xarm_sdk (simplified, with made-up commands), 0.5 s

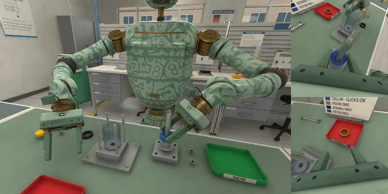R 623 -180 58, 61 42 -67, 57 -82 1, 67. L 492 101 85, 30 -68 -67, -91 -41 1, 48. Base. Camera 858 111 351, -91 -21 -37, -24 97 2
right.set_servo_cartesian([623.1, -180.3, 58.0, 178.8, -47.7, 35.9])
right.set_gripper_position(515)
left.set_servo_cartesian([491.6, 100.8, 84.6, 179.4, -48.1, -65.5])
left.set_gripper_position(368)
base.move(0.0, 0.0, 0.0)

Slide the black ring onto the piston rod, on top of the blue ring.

right.set_servo_cartesian([509.3, -216.7, 49.4, 179.6, -47.6, 41.8])
left.set_servo_cartesian([492.0, 100.7, 84.3, 179.5, -48.1, -65.4])
left.set_gripper_position(292)
base.move(0.1, 0.0, 0.0)
